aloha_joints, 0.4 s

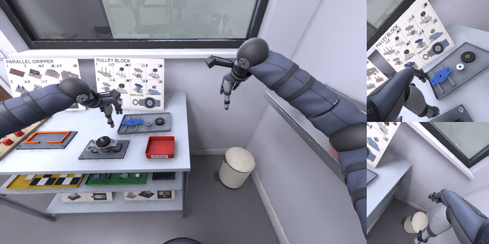R joints 87 29 -63 92 -124 95 -126, 619 -112 203, 0 0 -100, 100 0 0, 96, tips 15 -12 123, 21 106 124, 4 106 125, -13 107 122, -28 104 102. L joints 90 72 -84 110 64 -70 49, 554 363 111, 1 0 -100, -99 -14 -1, 75, tips 15 -2 125, 23 -92 125, 7 -91 126, -10 -40 62, -21 -39 56. Torso joints 631. Base. Camera 134 10 490, 74 8 -66, 11 -99 0
[1.573, 1.261, -1.466, 1.913, 1.124, -1.222, 0.861, 0.78, 0.015, -0.002, 0.125, 0.023, -0.092, 0.125, 0.007, -0.091, 0.126, -0.010, -0.040, 0.062, -0.021, -0.039, 0.056, 1.524, 0.499, -1.107, 1.609, -2.164, 1.664, -2.203, 1.00, 0.015, -0.012, 0.123, 0.021, 0.106, 0.124, 0.004, 0.106, 0.125, -0.013, 0.107, 0.122, -0.028, 0.104, 0.102, 0.631, 0.000, 0.000, 0.000]

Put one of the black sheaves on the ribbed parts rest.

[1.557, 1.531, -1.421, 2.166, 1.187, -1.225, 0.822, 0.78, 0.015, -0.002, 0.125, 0.023, -0.092, 0.125, 0.006, -0.092, 0.126, -0.010, -0.041, 0.065, -0.021, -0.039, 0.059, 1.523, 0.498, -1.108, 1.605, -2.165, 1.662, -2.205, 1.00, 0.015, -0.012, 0.123, 0.021, 0.106, 0.124, 0.004, 0.106, 0.125, -0.013, 0.107, 0.122, -0.028, 0.104, 0.102, 0.631, 0.000, 0.000, 0.000]
